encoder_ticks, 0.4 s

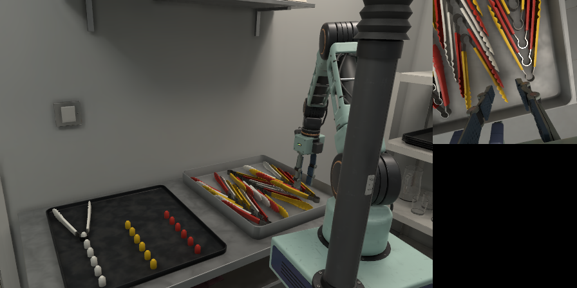R joints 20 37 -7 99 7 44 -42, 498 -218 101, 2 1 -100, 18 -98 -1, 50. Torso joints 425. Base. Camera -447 525 614, 88 -36 -31, -37 -93 3
2281,2470,1971,3171,2133,2548,1574,50,425,0,0,2048

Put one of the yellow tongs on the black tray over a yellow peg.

2346,2535,1968,3094,2125,2562,1512,50,425,0,0,2048
